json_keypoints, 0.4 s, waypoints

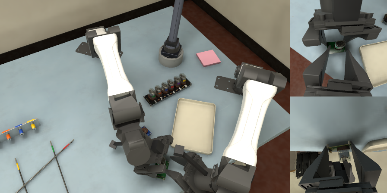R 475 93 14, -4 63 -78, -100 -6 0, 59. L 475 134 62, -16 -71 -69, -97 24 -1, 43. Camera 794 179 787, -57 -21 -79, -34 94 0
{"right": {"points": [479.5, 17.3, 107.3, 514.5, 95.1, 14.1, 436.0, 90.3, 13.8]}, "left": {"points": [494.5, 219.2, 144.5, 444.5, 141.4, 61.8, 505.3, 126.6, 62.6]}}

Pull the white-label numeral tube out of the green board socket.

{"right": {"points": [479.4, 17.3, 107.3, 509.5, 94.7, 14.1, 440.9, 90.6, 13.8]}, "left": {"points": [489.2, 197.2, 120.4, 437.1, 121.5, 37.1, 497.5, 105.1, 37.8]}}
